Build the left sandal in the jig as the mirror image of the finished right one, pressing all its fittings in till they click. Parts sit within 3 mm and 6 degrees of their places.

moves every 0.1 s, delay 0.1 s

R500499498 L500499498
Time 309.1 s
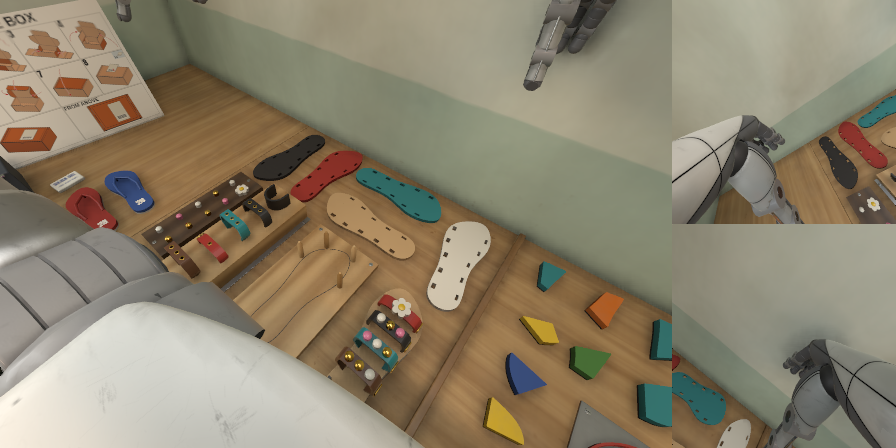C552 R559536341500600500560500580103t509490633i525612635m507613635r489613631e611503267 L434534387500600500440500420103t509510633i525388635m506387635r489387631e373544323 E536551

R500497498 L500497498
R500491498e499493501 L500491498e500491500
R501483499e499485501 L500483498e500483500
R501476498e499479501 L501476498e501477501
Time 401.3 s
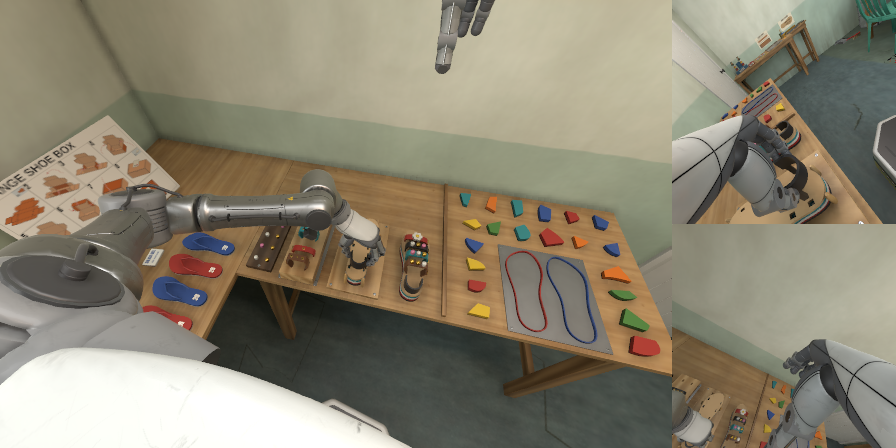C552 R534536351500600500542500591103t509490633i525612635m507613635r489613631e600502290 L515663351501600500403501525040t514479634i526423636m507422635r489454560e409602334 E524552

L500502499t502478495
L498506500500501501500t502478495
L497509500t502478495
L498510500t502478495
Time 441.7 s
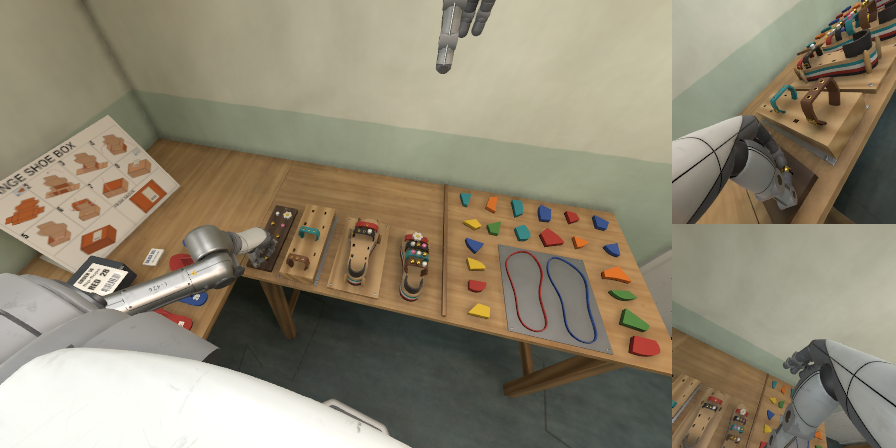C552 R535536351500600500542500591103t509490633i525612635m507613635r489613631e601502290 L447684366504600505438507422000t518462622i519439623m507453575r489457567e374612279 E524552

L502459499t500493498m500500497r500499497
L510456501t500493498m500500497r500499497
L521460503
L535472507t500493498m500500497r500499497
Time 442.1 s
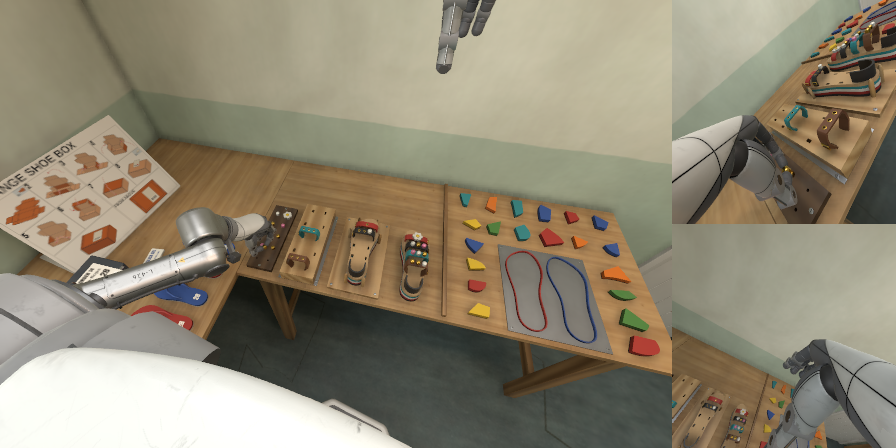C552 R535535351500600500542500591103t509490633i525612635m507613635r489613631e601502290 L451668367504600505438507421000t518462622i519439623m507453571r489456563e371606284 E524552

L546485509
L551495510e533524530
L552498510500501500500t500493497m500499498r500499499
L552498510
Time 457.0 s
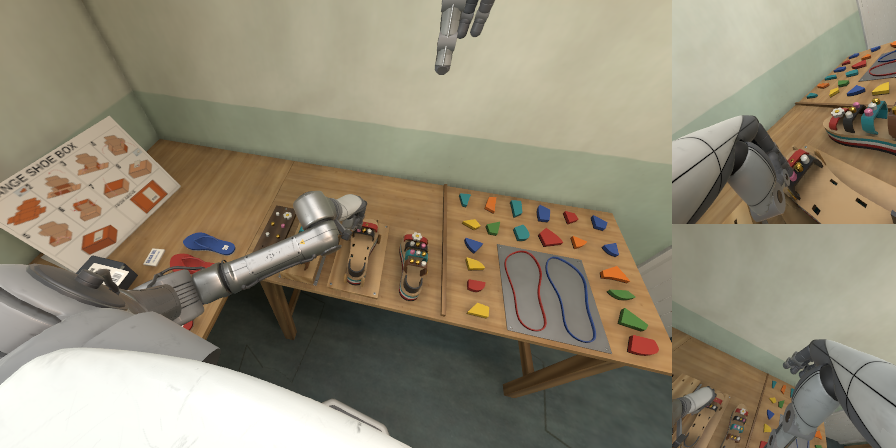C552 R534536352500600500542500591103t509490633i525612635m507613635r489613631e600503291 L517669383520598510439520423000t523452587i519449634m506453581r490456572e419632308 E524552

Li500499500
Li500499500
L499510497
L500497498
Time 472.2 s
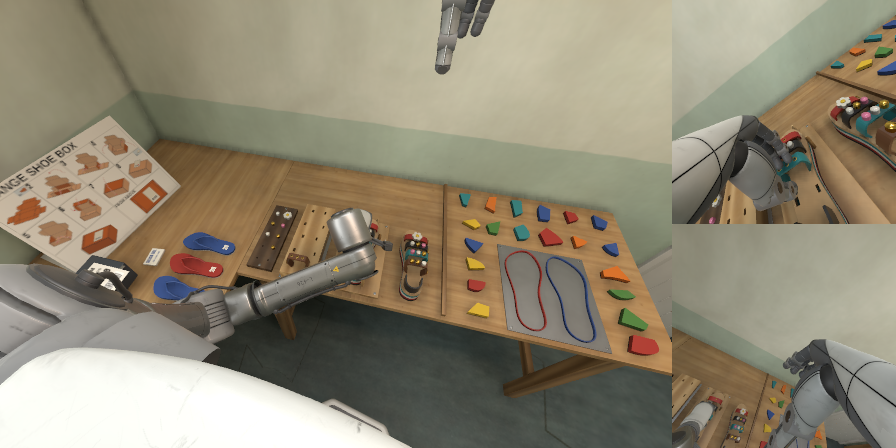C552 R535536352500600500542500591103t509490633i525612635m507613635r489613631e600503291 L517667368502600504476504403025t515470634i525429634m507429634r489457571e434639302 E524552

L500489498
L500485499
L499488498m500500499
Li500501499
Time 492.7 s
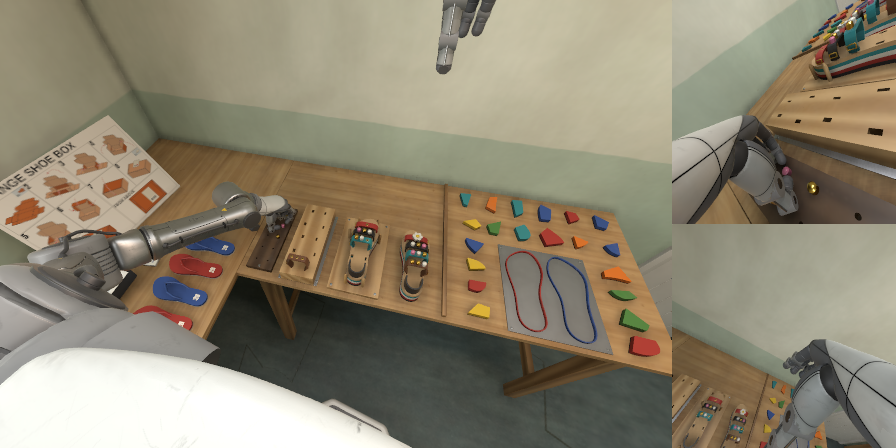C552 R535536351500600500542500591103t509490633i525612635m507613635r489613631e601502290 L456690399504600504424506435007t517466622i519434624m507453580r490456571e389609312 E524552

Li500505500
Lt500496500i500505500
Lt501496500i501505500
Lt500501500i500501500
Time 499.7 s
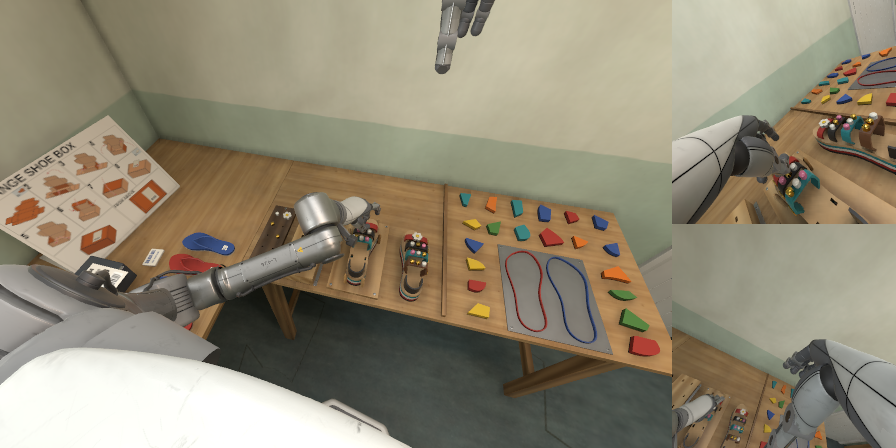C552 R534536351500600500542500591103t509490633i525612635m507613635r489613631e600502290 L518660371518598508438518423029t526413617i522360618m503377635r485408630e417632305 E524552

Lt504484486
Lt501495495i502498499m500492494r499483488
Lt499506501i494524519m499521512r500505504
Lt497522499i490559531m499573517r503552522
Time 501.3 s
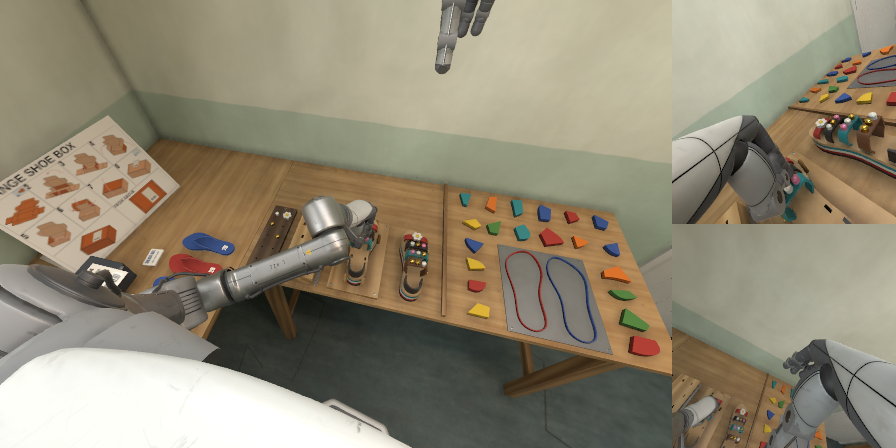C552 R534536351500600500542500591103t509490633i525612635m507613635r489613631e600502290 L521665371518598507439517423000t523452587i519449634m506453580r489457572e421634304 E524552

L498513496
L498517496
L498519496
Li499500500
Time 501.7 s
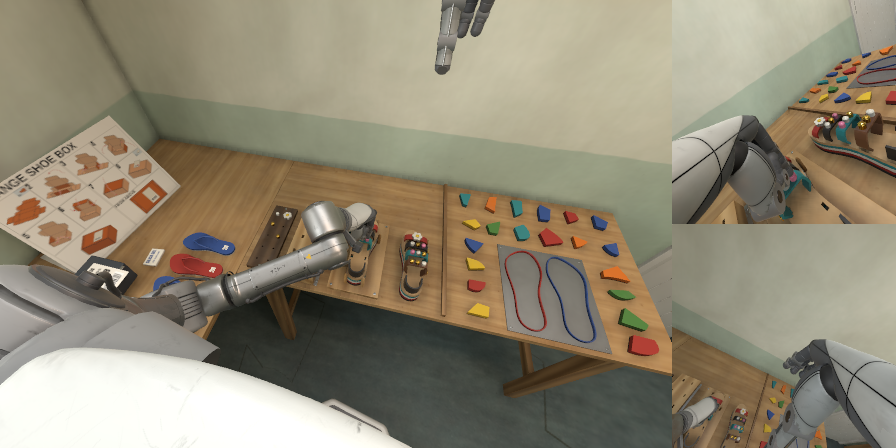C552 R534536351500600500542500591103t509490633i525612635m507613635r489613631e600503291 L522666372520598509439519423000t523452587i519448635m506453580r489457572e421635304 E524552

L498518497
hold
hold
L499503499
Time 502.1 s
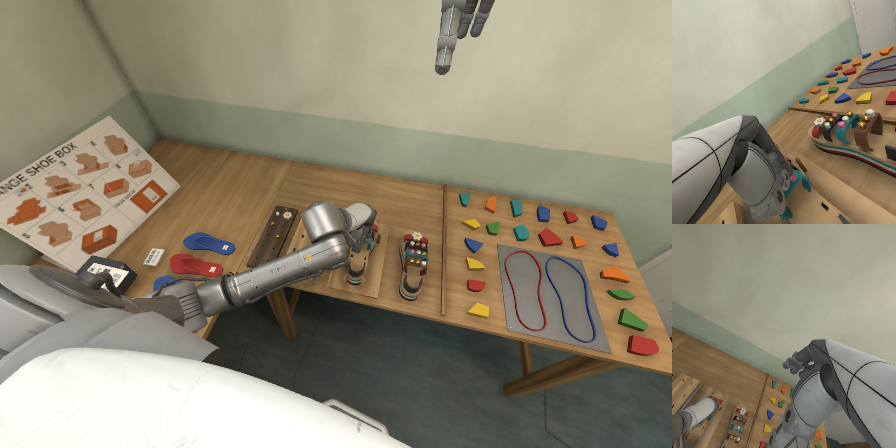C552 R535536352500600500542500591103t509490633i525612635m507613635r489613631e600503291 L522666372520598509439520423000t523452587i519448635m506453580r489457572e421635304 E524552

L499491501
L494489503
L488491503i500501500
L489498500
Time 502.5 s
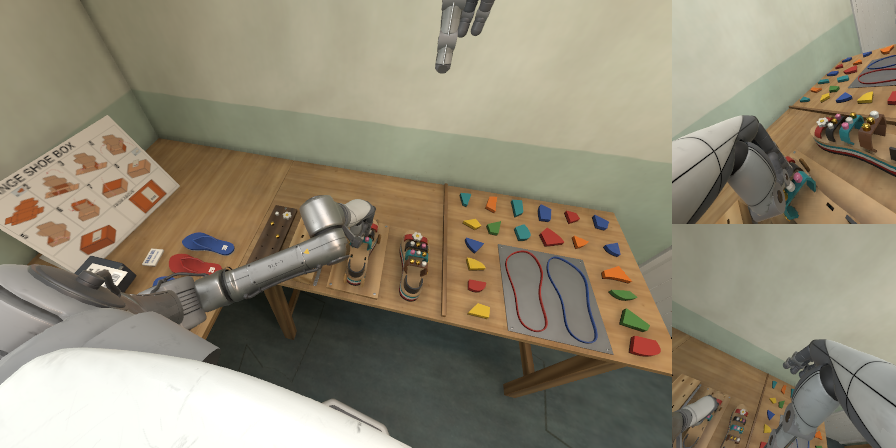C552 R534536351500600499542500591103t509490633i525612635m507613635r489613631e600502289 L519663372518598507439517423000t523452587i519448635m506453580r489457571e419633304 E524552

L495504498
L499509497
L500513497
L499515497
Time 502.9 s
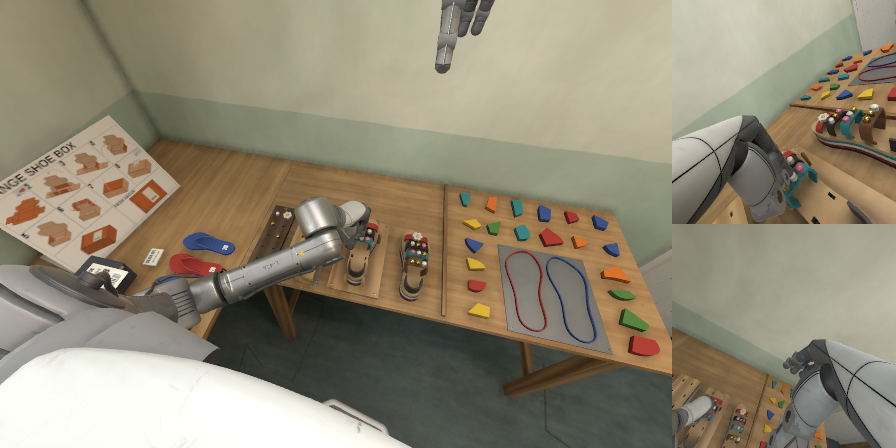C552 R534535351500600500542500591103t509490633i525612635m507613635r489613631e600502290 L518665372519598508439518423000t523452587i519449634m506453580r489457571e418633303 E524552

L498519496
L498519496
hold
L498518497
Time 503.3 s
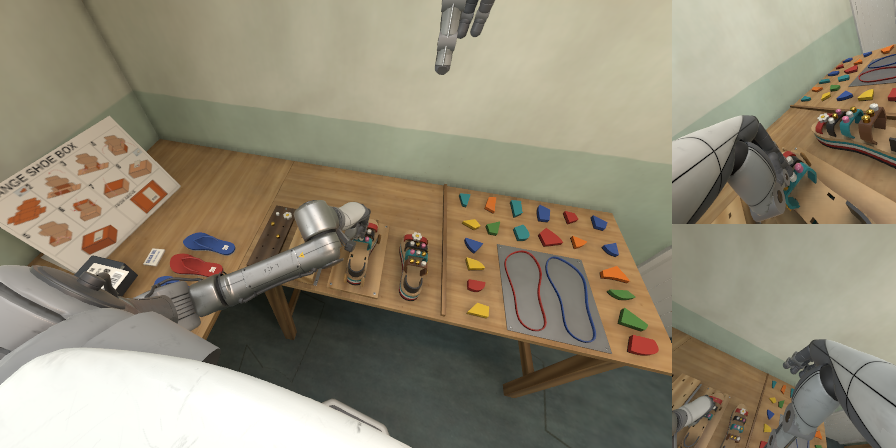C552 R534536352500600500542500591103t509490633i525612635m507613635r489613631e600503291 L518666373520598509439520423000t523452587i519448634m506453580r489457571e419634303 E524552

Li500501500
L498516497
L499503498e499498505
L499491500i500499500
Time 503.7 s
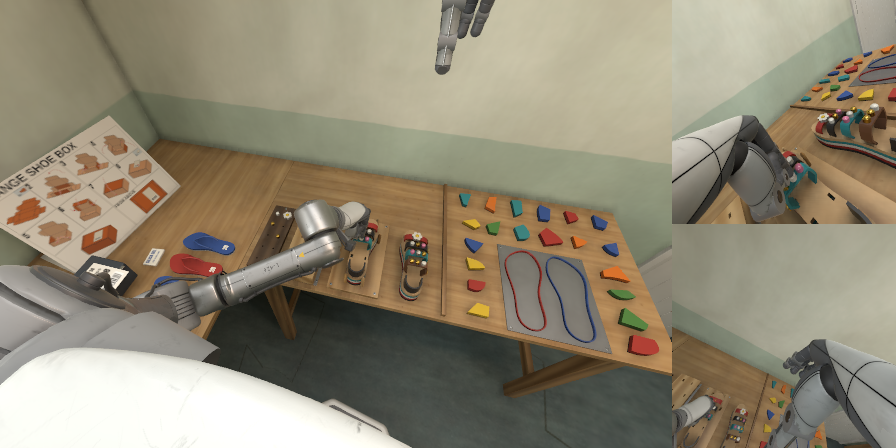C552 R534536352500600500542500591103t509490633i525612635m507613635r489613631e600503291 L518665373519598508439518423000t523452587i519449634m506453580r489457571e418633304 E524552

L494488502
L488490502
L490498500
L496504498
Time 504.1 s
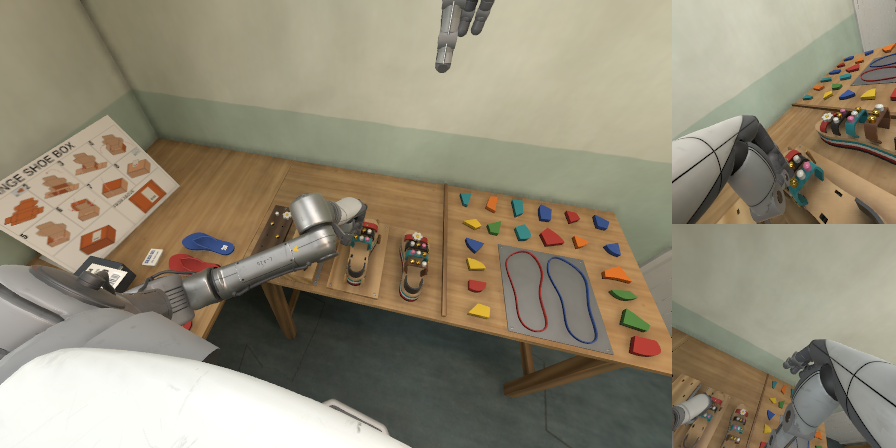C552 R534535351500600500542500591103t509490633i525612635m507613635r489613631e600502290 L514663373518598507439517423000t522452587i519451634m506453580r489457571e415631304 E524552

L499510497
L500514497
L499515497
L498519496
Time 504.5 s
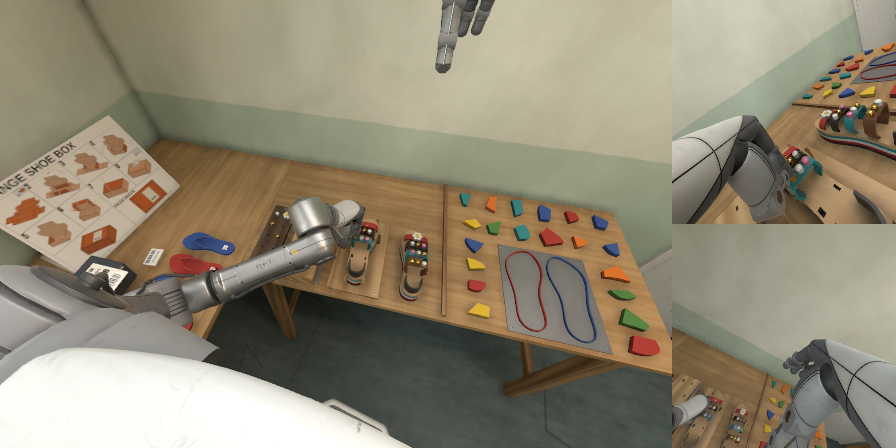C552 R534535351500600500542500591103t509490633i525612635m507613635r489613631e600502291 L514665373519598508439519423000t522453587i519451633m506453580r489457571e415632303 E524552

L498520496
Li499498501
Li499497501
hold
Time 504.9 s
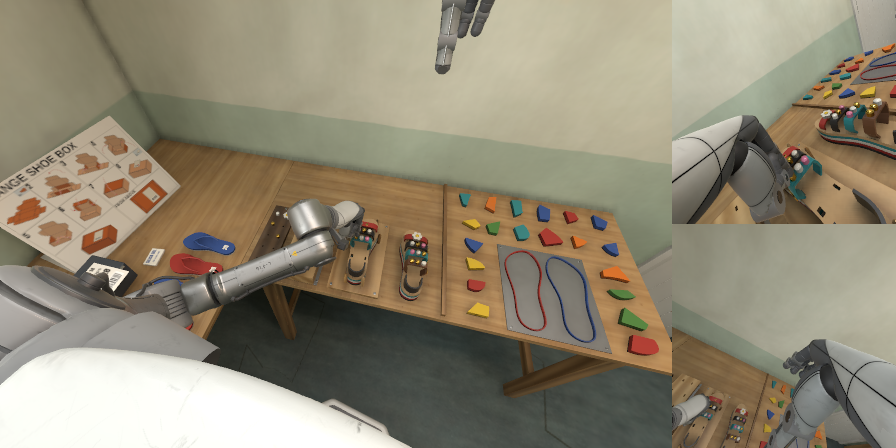C552 R535536352500600500542500591103t509490633i525612635m507613635r489613631e600503291 L514666374520598509439520423000t523452587i519449634m506453580r489457571e415633303 E524552

hold
L500504499
L501491500
L504485500
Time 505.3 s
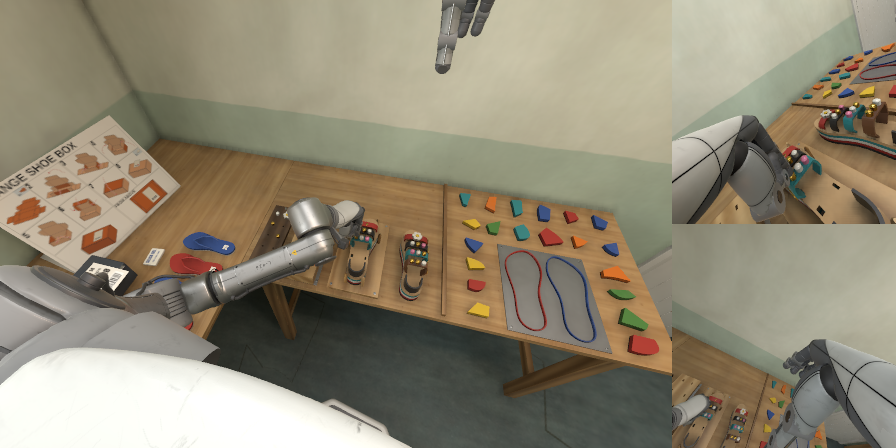C552 R535536352500600500542500591103t509490633i525612635m507613635r489613631e600503290 L514664373519598507439518423000t523452587i519449634m506453580r489457571e415632304 E524552

L506483497i500498500
L509488493i500499500
L511493492501501500500i500499500
L509497495
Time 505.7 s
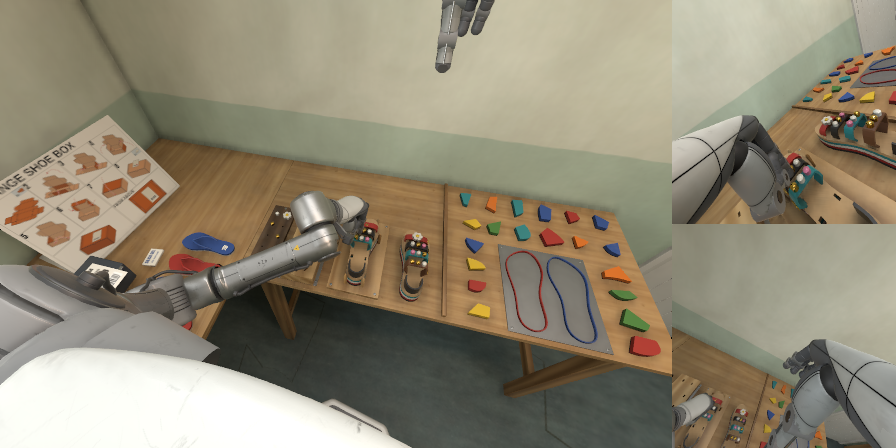C552 R534535351500600500542500591103t509490633i525612635m507613635r489613631e600502290 L517660371519598508439518423000t523452587i519450634m506453580r489457571e417632305 E524552

L504499498i500498501
hold
hold
hold
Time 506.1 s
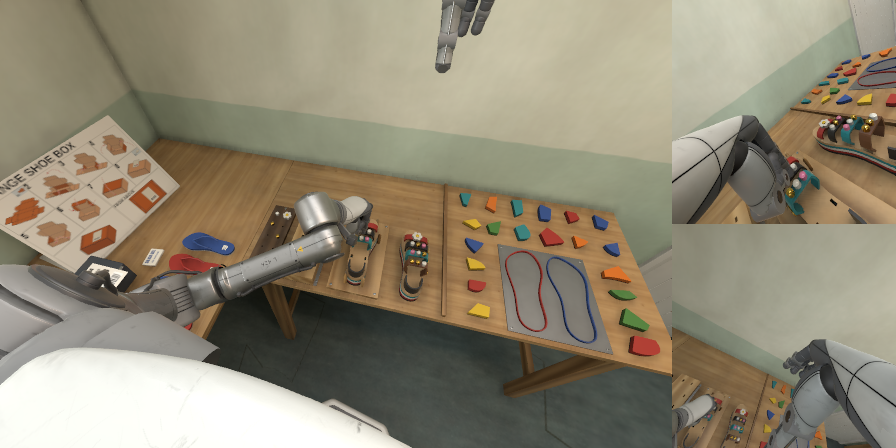C552 R534535351500600500542500591103t509490633i525612635m507613635r489613631e600502290 L518660371519598508438518423000t523452587i519449634m506453580r489457571e418632305 E524552

Lt499500508i499491502m500500504
Lt496508531i500471505m499496523
Lt490533546i503452503m499472546
Lt488552537i504449499m500445548
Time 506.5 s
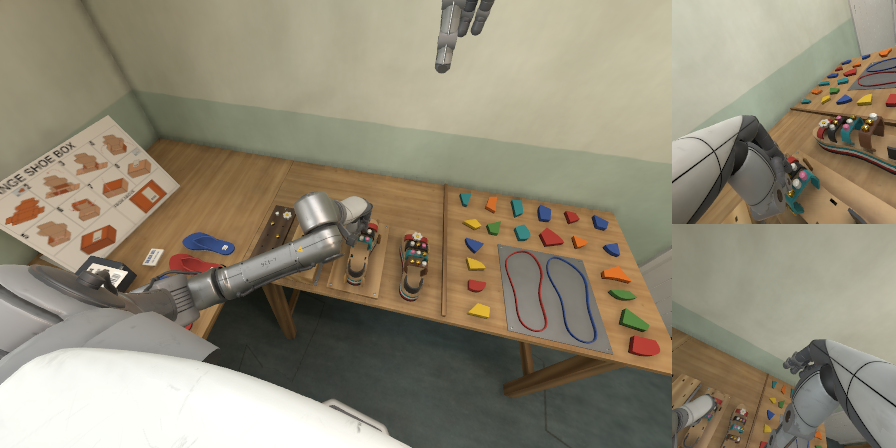C552 R534535351500600500542500591103t509490633i525612635m507613635r489613631e600502290 L518660371519598508438518423007t519460617i519424639m505449605r489457571e418632305 E524552

Lt491548517i506468497m501441530
Lt495530501i505482496m501462508
Lm501482500
hold
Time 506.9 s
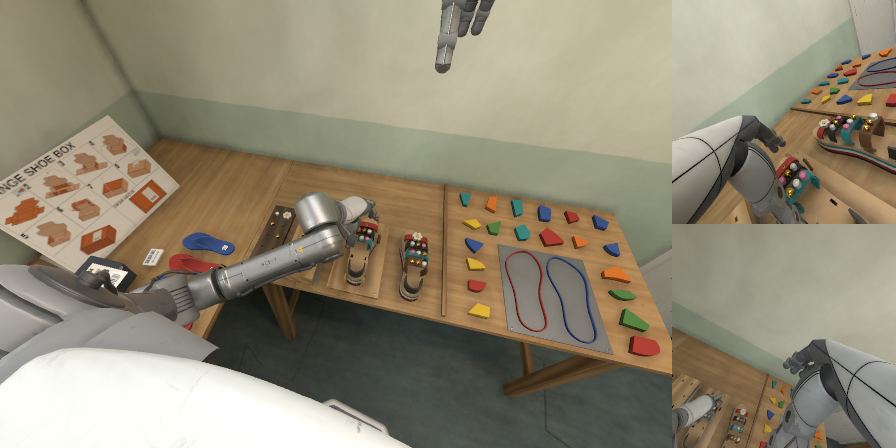C552 R534535351500600500542500591103t509490633i525612635m507613635r489613631e600502290 L518660371519598508438518423101t509509633i525391636m506391635r489457571e418632305 E524552

hold
L496500497500499500500t501496501i500499500m500505501
L492500496500497501500t501492501i500503500m500509501
L486499494500495502500t502490500i500507499m500512500
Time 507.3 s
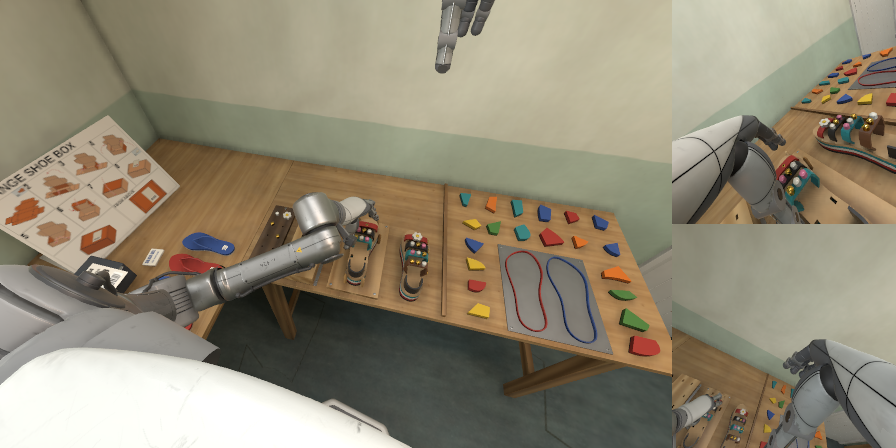C552 R534535351500600500542500591103t509490633i525612635m507613635r489613631e600502290 L516660370518598508440517422098t509506634i526391636m507392636r489457571e417632304 E524552

L481499492499494502500t502490500i500510500m500511500
L475500490499493502500t502491500i500510500m500511500
L472500489499493502500t502490500i500510500m500511500
L471501489499492503500t502490500i500510500m500511500e484499486
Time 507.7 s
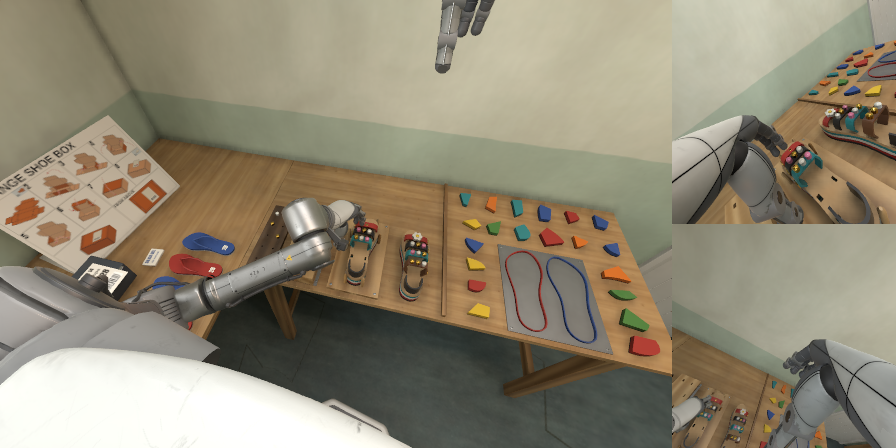C552 R534535351500600500542500591103t509490633i525612635m507613635r489613631e600502290 L506660367515599508447515416072t511493634i525404636m507407636r489457571e411633297 E524552

L471501489499492503500t502490500i500510500m500511500
L471500489499492503500t502490500i500510500m500511500
L471500489498492503500t502490500i500511500m500505500
L471500489498491504500t501492500i500505500m500505500
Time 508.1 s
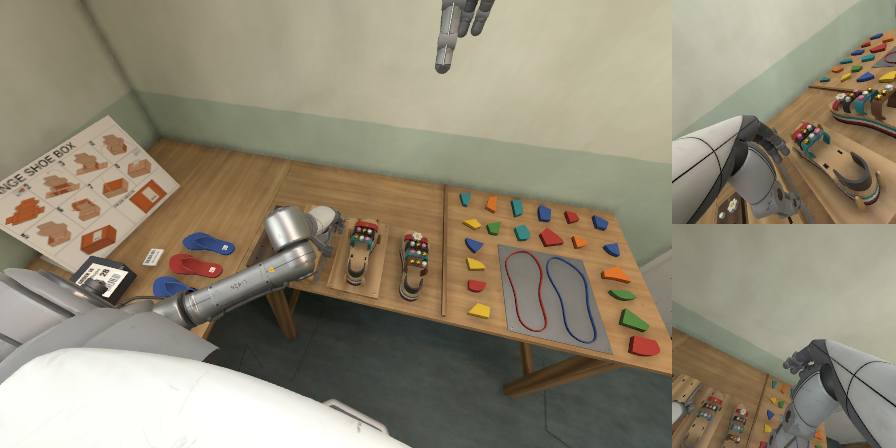C552 R534536351500600500542500591103t509490633i525612635m507613635r489613631e600502290 L493661363510599508457511411046t513481634i525417636m507419636r489457571e404633290 E524552

L471501488499491504500t500498500i500505500
L471500489499492503500t500498500i500503500
L472500489499492503500t500491499i500507499m500505499r500500499
L474500490499493503500t500500501i500501500m500501500r499500500
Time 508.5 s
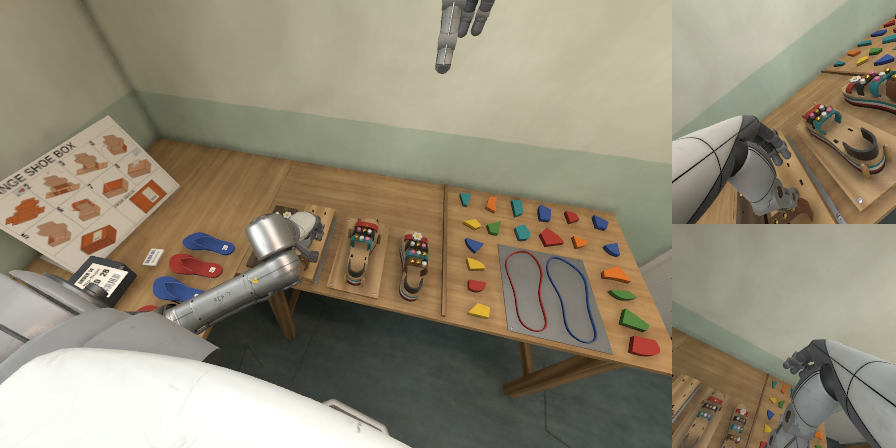C552 R534536351500600500542500591103t509490633i525612635m507613635r489613631e600502290 L481661359505600507468508406037t514476634i525423636m507423635r489457571e399632283 E524552

L478501491499494502500t500501500r499500500
L484500493499495502500i500498500m500498500r500500501
L489499495t500501500r501500500
L495499497500498501500
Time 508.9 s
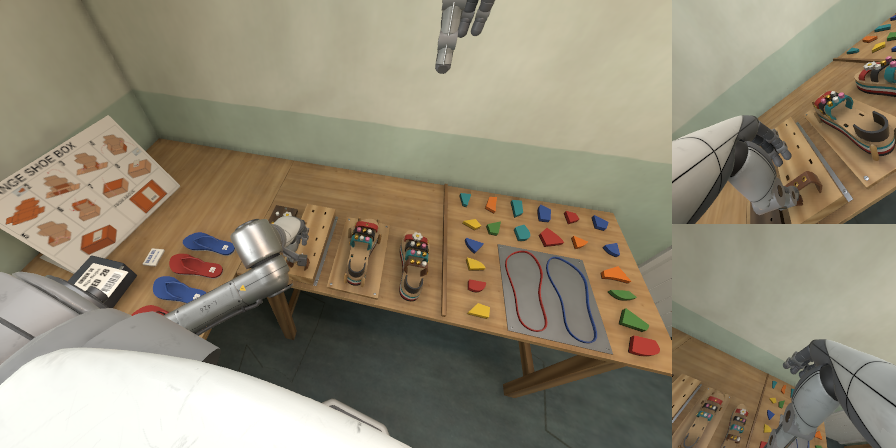C552 R534536351500600500542500591103t509490633i525612635m507613635r489613631e600502290 L473661357502600506474506404038t514476634i525422635m507423635r489457572e396631278 E524552

hold
hold
L500499499
L500501499t500497500i500501500m500501500
L501509499t501494500i500504500m500505500
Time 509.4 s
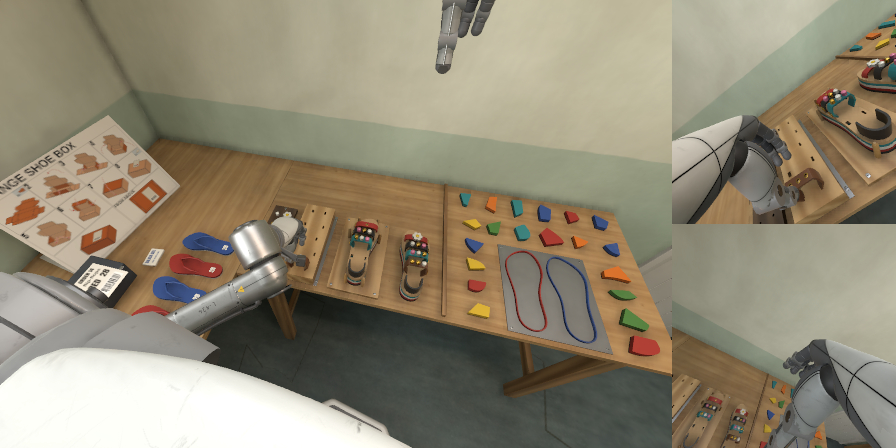C552 R534536351500600500542500591103t509490633i525612635m507613635r489613631e600502290 L473661357502600506476506403038t514476634i525422635m507422635r490457571e396632277 E524552

L501517499500501501500e501501500
L501519499t501495500i500504500m500505500e501501499
L500516500t501495500i500504500m500505500e502501498
L501509499i500504500m500505500
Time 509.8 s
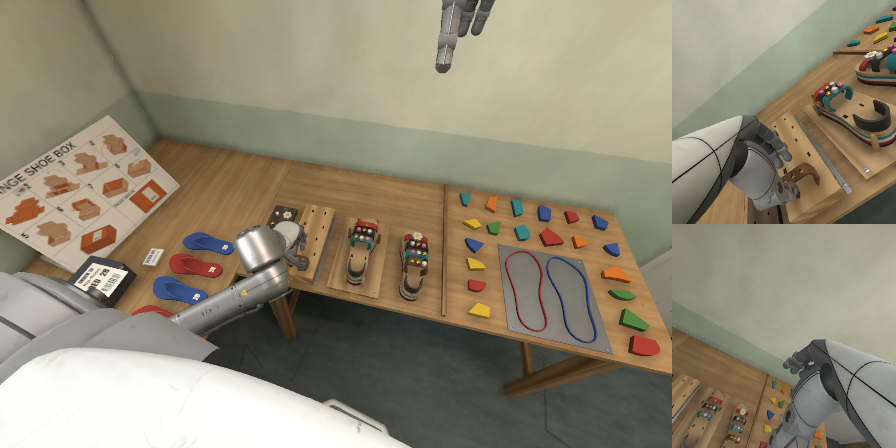C552 R534535351500600500542500591103t509490633i525612635m507613635r489613631e600502290 L473668357501600506475506403026t515470634i525427635m507428635r490457571e396632276 E524552

L501503498t501496500i500504500m500505500
Lt501496500i500504500m500505500
Lt501496500i500504500m500505500
L500499499t500498500i500504500m500502500
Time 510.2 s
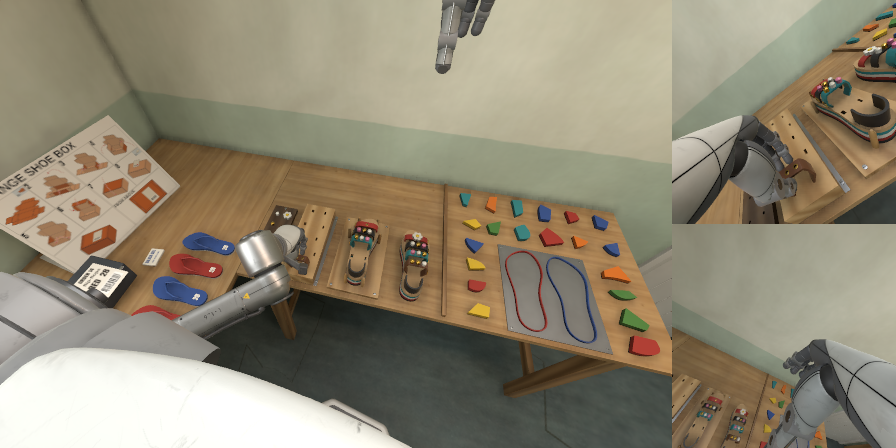C552 R534536351500600500542500591103t509490633i525612635m507613635r489613631e600502290 L473670357501600506475506403016t516465634i525432635m507434635r490457571e396632275 E524552

Lt500501500i500505500m500499500
Lt501495499i500501500m500502499
Lt501489497i499502499m500506498r500500498
Lt502482495i499505498m500508497r500500497
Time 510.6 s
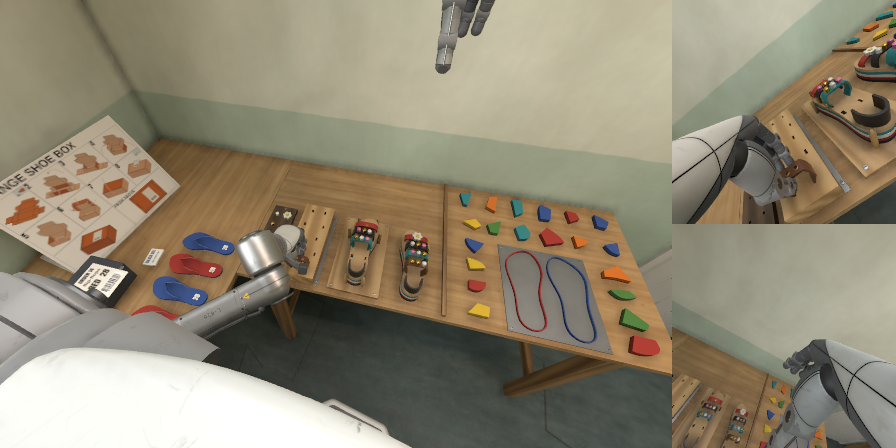C552 R534536351500600500542500591103t509490633i525612635m507613635r489613631e600502290 L473670357501600506475506403015t516466635i526434636m507434636r490457571e396632275 E524552

Lt502483494i499507497m500508496r500500497
Lt502484495m499509497r500500497
L501498499t501484495i499508498r500500497
L501493499t501484495m499509497r500500497
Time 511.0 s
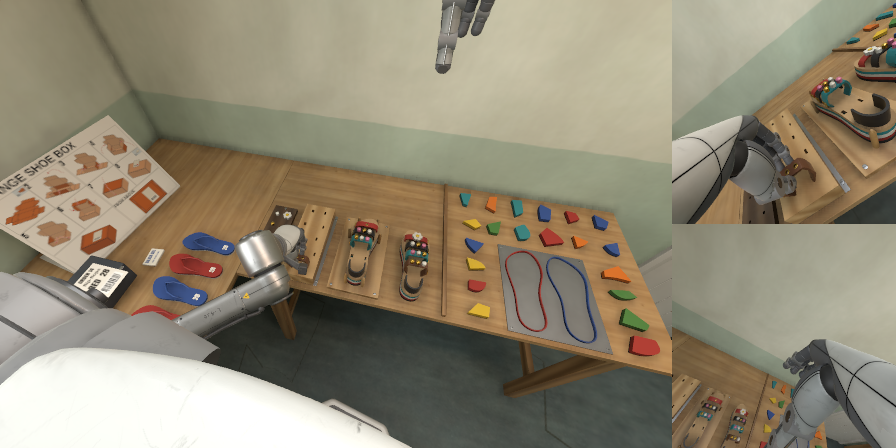C552 R534536351500600500542500591103t509490633i525612635m507613635r489613631e600502290 L473670357501600506475506403013t516463634i526434635m507435636r490456567e396632275 E524552

L500486499t501484495r500500497
L500476498t501484495m500509496r500499497
L502468499t501484495r500499497
L509464500t501484495r500499497
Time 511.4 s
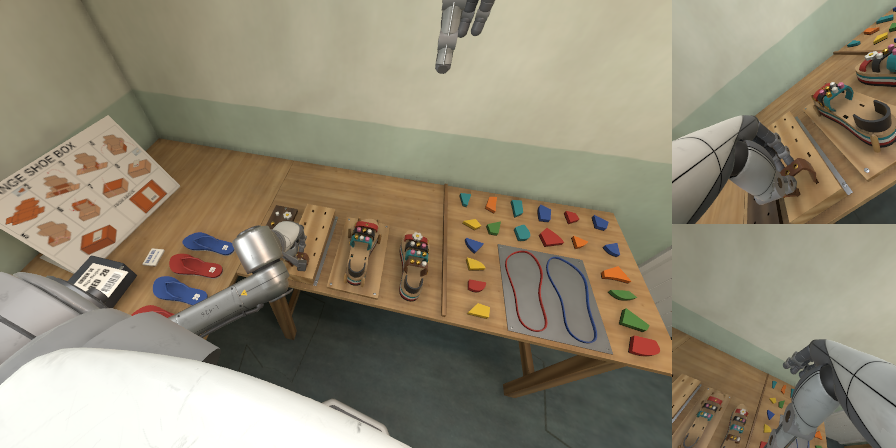C552 R534536351500600500542500591103t509490633i525612635m507613635r489613631e600502290 L473663357501600506475506403013t516464634i526434636m507435636r490456563e396631278 E524552

L519465501t501484495
L536477504499500500500t501484495r499499498e532508534
L550490506t501484495r499498499e545512535
L557498507t501484495e552512532
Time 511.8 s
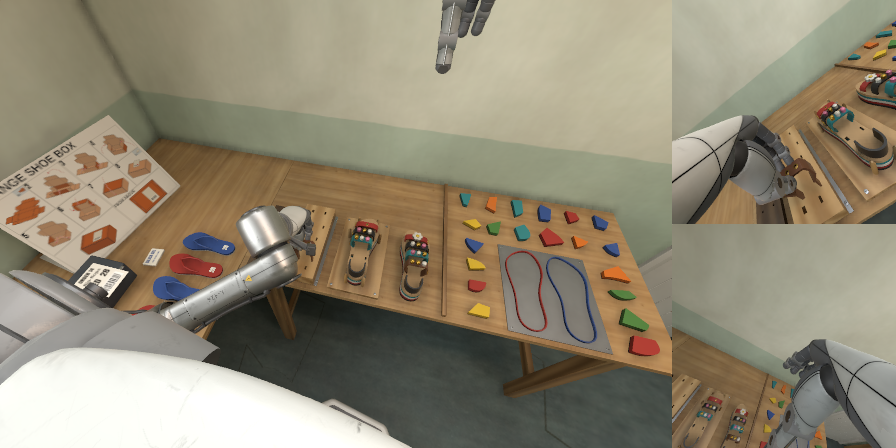C552 R535535351500600500542500591103t509490633i525612635m507613635r489613631e601502290 L484652358501600505475506403013t516464634i526434636m507435636r489455561e408635290 E524552

L558499507t501484495
L556498508500500500500t501484495
L552499508t501484495
L540504506500500500500t501484495
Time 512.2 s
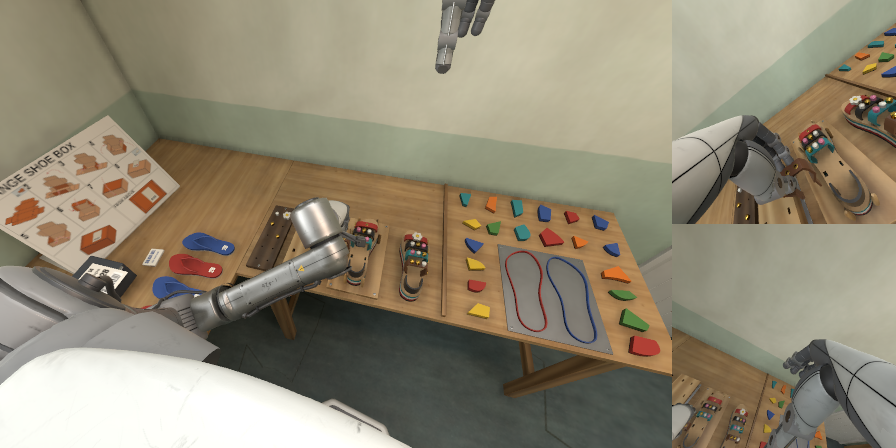C552 R534536351500600500542500591103t509490633i525612635m507613635r489613631e600502290 L507652362501600505475505403013t516464634i526434636m507435636r489453560e430638300 E524552

L525508504t501484495
L511507501t501484495
Lt501484495
Lt501484495
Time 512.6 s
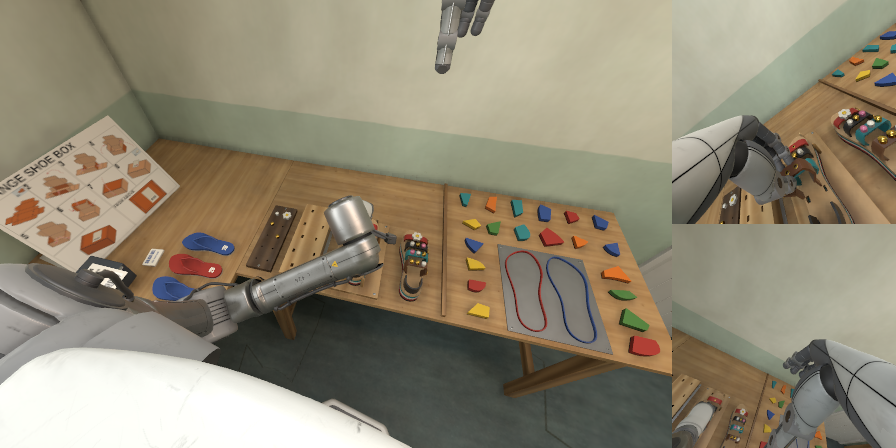C552 R534536351500600500542500591103t509490633i525612635m507613635r489613631e600502290 L516655363500600505475504403013t516464634i526434636m507435636r489453560e435638301 E524552

L500499499t501484495
Lt501484495
L500504497501500500500t501484495
L499508494503501500500t501484495
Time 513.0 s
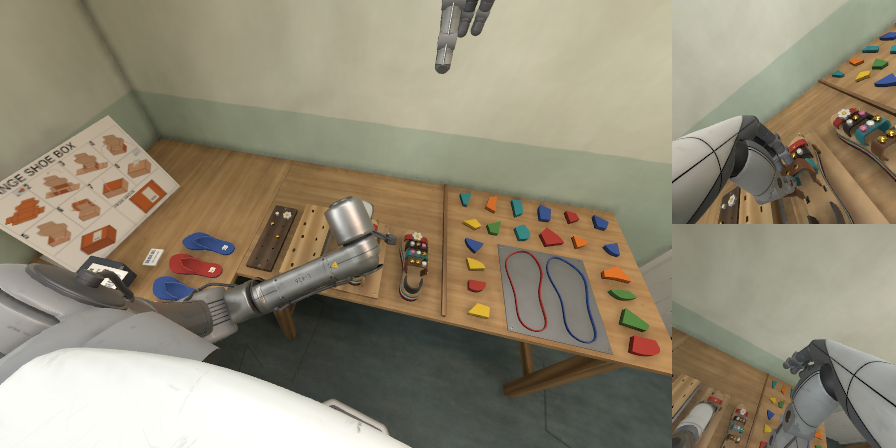C552 R534536351500600500542500591103t509490633i525612635m507613635r489613631e600502290 L516655363501600505475505403013t516464634i526434636m507435636r489453560e435638301 E524552

L499510494t501484495
L500508497t501484495
L500505499t501484495e498499502
Lt501484495
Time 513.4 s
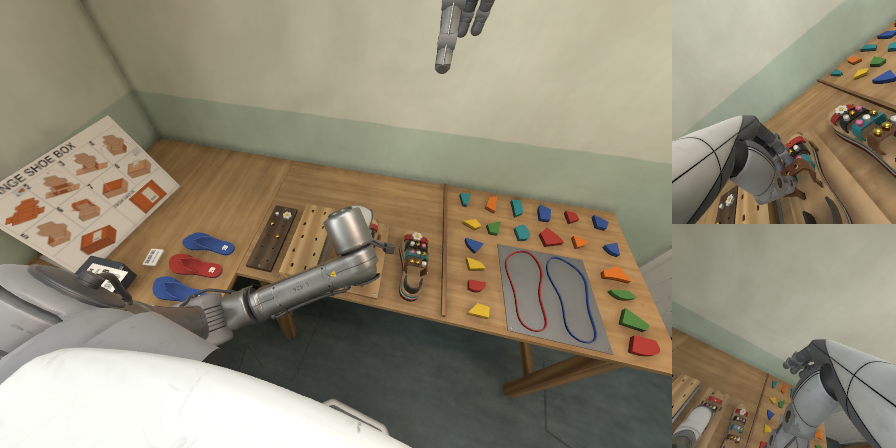C552 R534535351500600500542500591103t509490633i525612635m507613635r489613631e600502290 L516659362501600507474507404013t516464634i526434636m507435636r489453560e433639299 E524552

Lt501484495
Lt501484495
Lt502484495
Lt502484495
L500504499t502484495
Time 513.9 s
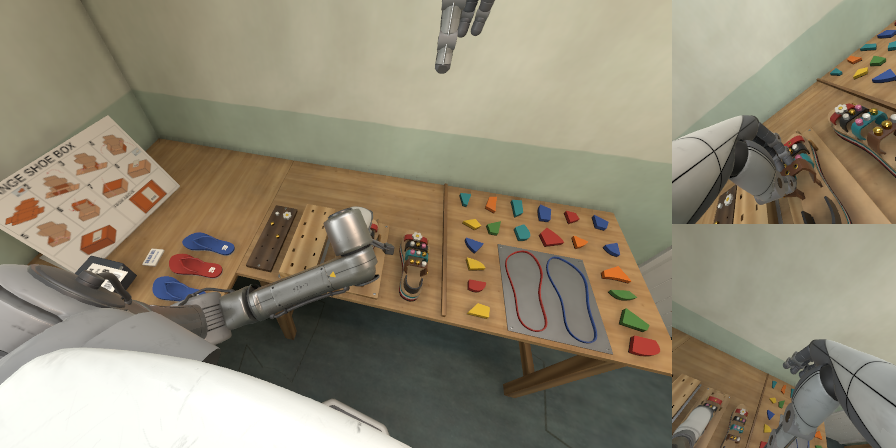C552 R534535351500600500542500591103t509490633i525612635m507613635r489613631e600502290 L516659362501600507474507404013t516464634i526434636m507435636r489453560e433639299 E524552

L500512499t502484495
L500517498t502484495
L500517498t502484495
L500512499t502484495
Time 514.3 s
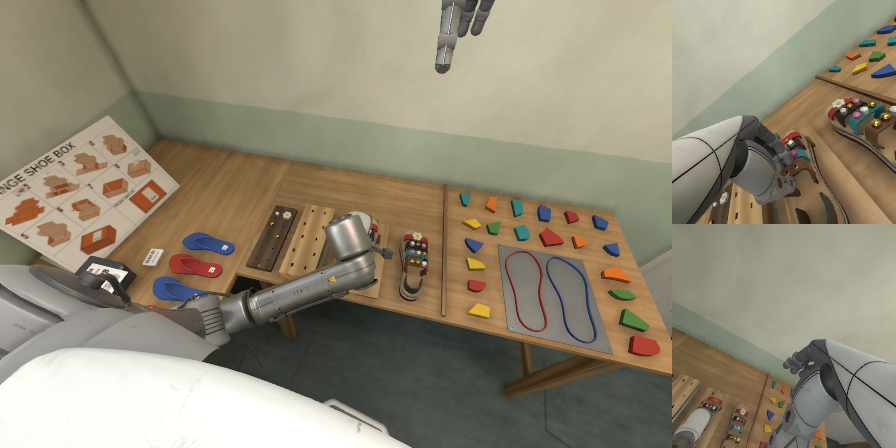C552 R534535351500600500542500591103t509490633i525612635m507613635r489613631e600502290 L516665362501600507474507404013t516464634i526434636m507435636r489453560e432640297 E524552

L500505499t502484495
Lt502484495
Lt502484495
Lt502484495
Lt501492498i499504499m499505498
Lt500499500i500500501m500501500
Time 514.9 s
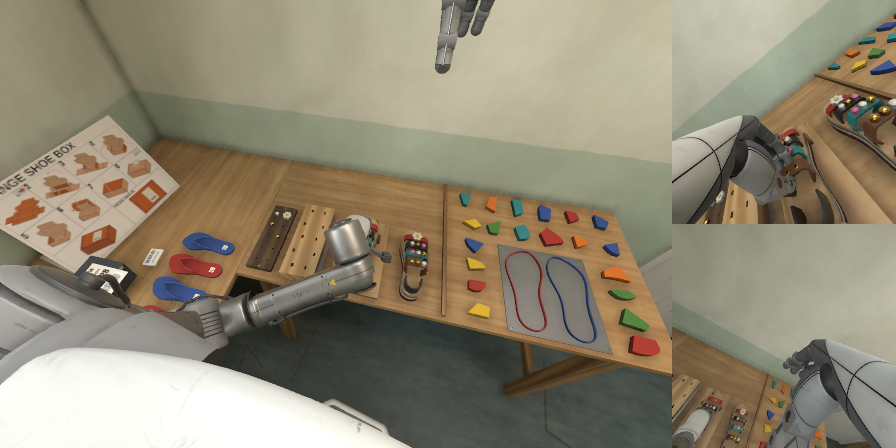C552 R534536351500600500542500591103t509490633i525612635m507613635r489613631e600502290 L516667362501600507474507404015t516465635i526433636m507434636r489453560e432640296 E524552

Lt500501500i500499500m500499500
hold
Lt500501499i500499499m500499499
Li500499500m500499500
Lt499505500i500495500m500494500
Lt499505500i500495500r500502505
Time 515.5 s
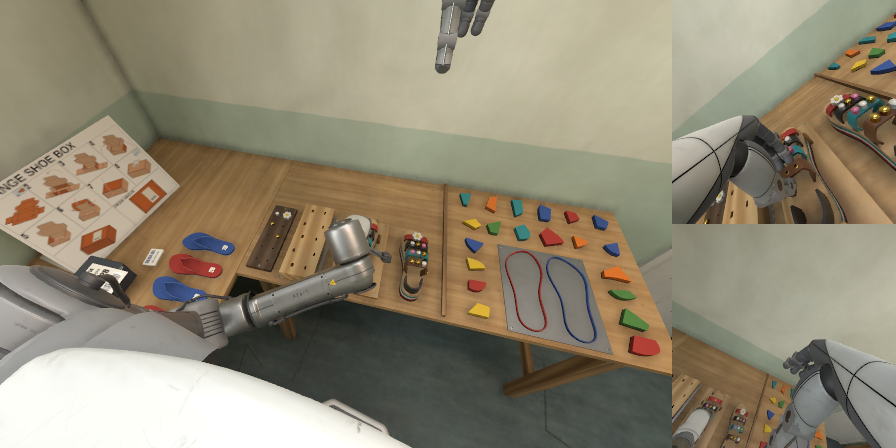C552 R534536351500600500542500591103t509490633i525612635m507613635r489613631e600502290 L516667362501600507474507404019t516467634i526431636m507432636r489453560e432640296 E524552

Li500497500m500496500r501503507
Lt500501500r501503507
L500494499r500501506
L500487499r500500504
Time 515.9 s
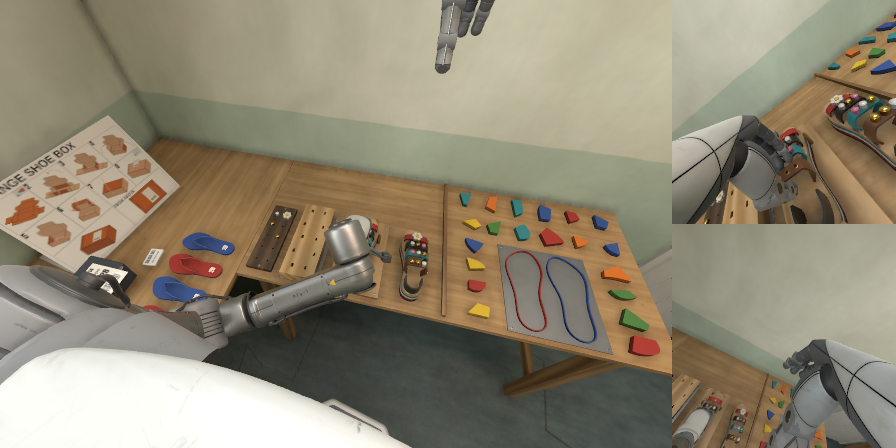C552 R534535351500600500542500591103t509490633i525612635m507613635r489613631e600502290 L516666362501600507474507404026t515471634i526428636m507428636r489457568e432640296 E524552

L499486494498500500500
L497492485494499500500
L496501484494499501500r500500501
L498509490496500501500e498500498
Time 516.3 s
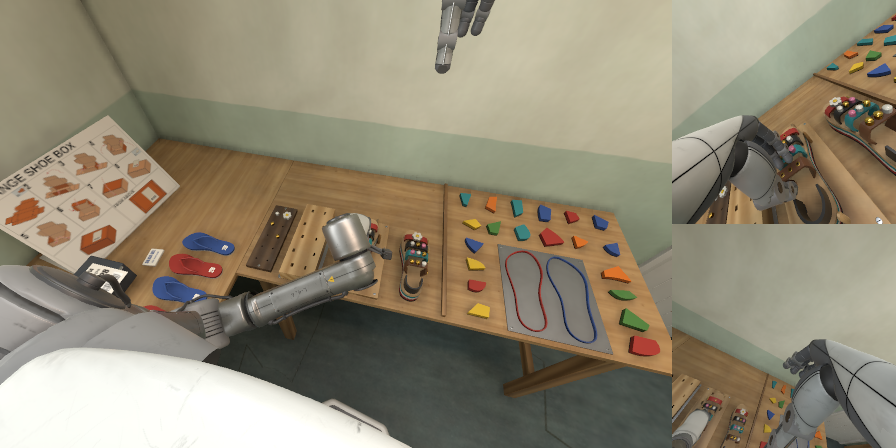C552 R534535351500600500542500591103t509490633i525612635m507613635r489613631e600502290 L515663358501600501475502403026t515470634i526428636m507428636r489456571e432640295 E524552

L500514495e497500499
L499517497499500500500
L499519496i500499500
L499519496
